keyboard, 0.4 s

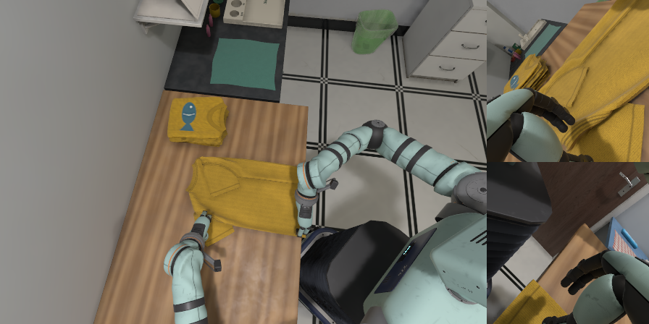R 183 825 110, 0 100 -2, -13 -2 -99, 40, tips 13 13 104, 18 65 105, 3 66 105. L -118 817 87, -1 100 0, -13 0 -99, 40, tips 13 -13 104, 18 -65 105, 4 -66 105. Base. Camera 901, 0 93 36, 100 0 0

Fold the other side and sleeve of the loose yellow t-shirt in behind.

R> a1 f3 s8 i1 L> d2 f6 s12
